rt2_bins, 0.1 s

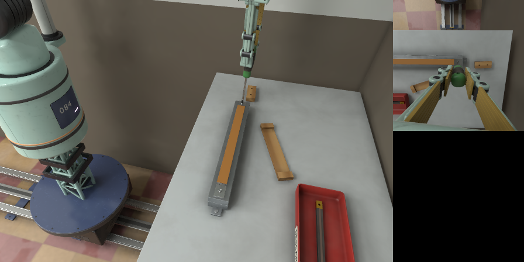R 767 101 221, 0 -1 -100, 13 99 -1, 32. Camera 816 -641 600, -20 70 -68, 96 27 -1

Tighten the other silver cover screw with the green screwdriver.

0 129 128 128 128 127 98 255
